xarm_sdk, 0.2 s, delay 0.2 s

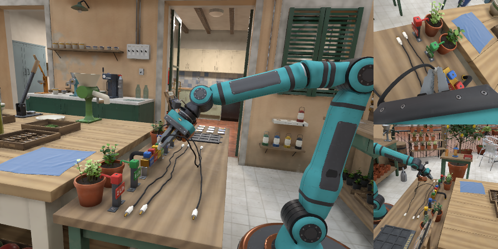R 641 11 145, 62 26 -74, 73 -53 43, 10. Camera 581 793 382, -3 -98 -20, -100 2 6
arm.set_servo_cartesian([641.1, 11.1, 145.4, 150.0, -31.3, 70.9])
arm.set_gripper_position(78)

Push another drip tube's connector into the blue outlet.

arm.set_servo_cartesian([673.3, -36.2, 143.5, 168.7, -43.6, 29.2])
arm.set_gripper_position(0)
